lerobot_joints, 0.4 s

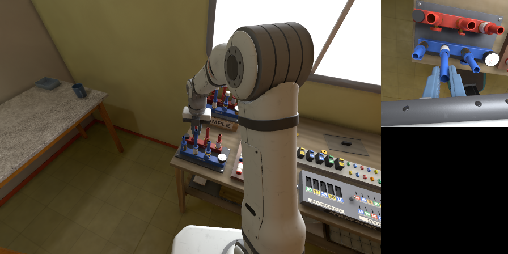R joints -20 25 108 0 47 24, 527 172 175, -1 0 -100, -6 -100 0, 14. Torso joints 574. Base. Camera 4 156 743, 69 5 -72, 8 -100 0
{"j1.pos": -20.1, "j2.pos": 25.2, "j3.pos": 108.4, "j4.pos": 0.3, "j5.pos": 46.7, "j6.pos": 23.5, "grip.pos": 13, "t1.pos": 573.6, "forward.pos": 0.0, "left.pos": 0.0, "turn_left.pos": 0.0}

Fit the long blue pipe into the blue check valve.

{"j1.pos": -20.0, "j2.pos": 25.6, "j3.pos": 108.8, "j4.pos": 0.2, "j5.pos": 46.0, "j6.pos": 23.4, "grip.pos": 0, "t1.pos": 573.6, "forward.pos": 0.0, "left.pos": 0.0, "turn_left.pos": 0.0}
